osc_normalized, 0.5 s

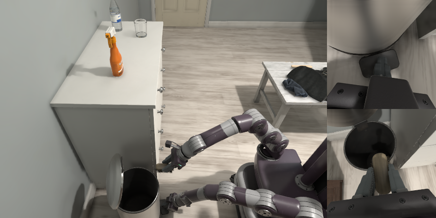R 654 -11 478, 61 2 -79, 2 -100 -1, 33. L 660 4 33, 57 -11 -81, -20 -98 -1, 0. Camera 638 537 1389, 3 -72 -69, -100 -3 -1

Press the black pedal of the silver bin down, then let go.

[0.560, 0.200, -0.295, 0.001, -0.177, -0.007, 0.51, 0.000, -0.001, -0.006, 0.000, 0.000, 0.000, 0.99]
